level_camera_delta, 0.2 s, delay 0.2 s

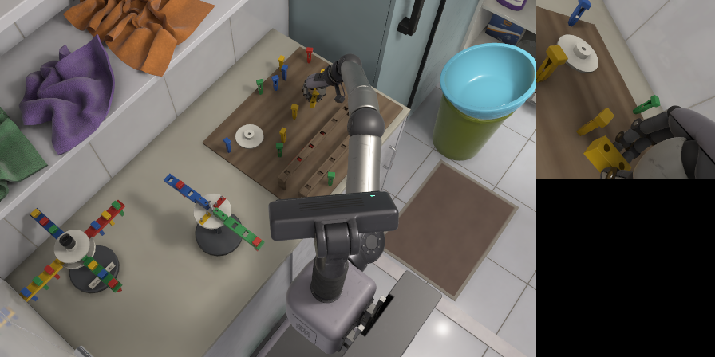R 92 1399 1038, 0 100 0, -95 0 32, 10, tips 13 27 104, 20 50 105, 5 50 105, -8 34 51. Base. Camera 2282, -3 88 47, 100 4 0

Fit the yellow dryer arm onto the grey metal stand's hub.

R416437381501418500490t503524490i497487495m500487494r500501497 B500500500
